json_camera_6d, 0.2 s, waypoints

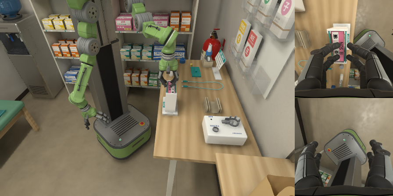R -338 171 1192, 31 69 65, -94 30 13, 126, tips 18 -74 147, 18 74 147, -18 74 147, -18 -74 147. L 113 -81 945, 7 76 64, -99 -3 14, 15, tips 19 15 147, 18 -17 147, -18 -18 147, -18 15 147. Base. Camera 1508, -3 -75 -66
{"right": {"position": [-0.338, 0.171, 1.192], "rotation": [0.110, 0.655, -0.747, -0.944, 0.305, 0.128], "gripper": 0.126, "thumb": [0.018, -0.074, 0.147], "index": [0.018, 0.074, 0.147], "middle": [-0.018, 0.074, 0.147], "ring": [-0.018, -0.074, 0.147]}, "left": {"position": [0.113, -0.081, 0.945], "rotation": [-0.122, 0.648, -0.752, -0.990, -0.026, 0.138], "gripper": 0.015, "thumb": [0.019, 0.015, 0.147], "index": [0.018, -0.017, 0.147], "middle": [-0.018, -0.018, 0.147], "ring": [-0.018, 0.015, 0.147]}, "base": [0.000, 0.000, 0.000]}

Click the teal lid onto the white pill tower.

{"right": {"position": [-0.338, 0.171, 1.192], "rotation": [0.105, 0.652, -0.751, -0.942, 0.307, 0.134], "gripper": 0.126, "thumb": [0.018, -0.074, 0.147], "index": [0.018, 0.074, 0.147], "middle": [-0.018, 0.074, 0.147], "ring": [-0.018, -0.074, 0.147]}, "left": {"position": [0.152, -0.110, 0.946], "rotation": [-0.128, 0.575, -0.808, -0.984, 0.031, 0.178], "gripper": 0.017, "thumb": [0.019, 0.018, 0.147], "index": [0.018, -0.019, 0.147], "middle": [-0.018, -0.018, 0.146], "ring": [-0.018, 0.018, 0.147]}, "base": [0.000, 0.000, 0.000]}
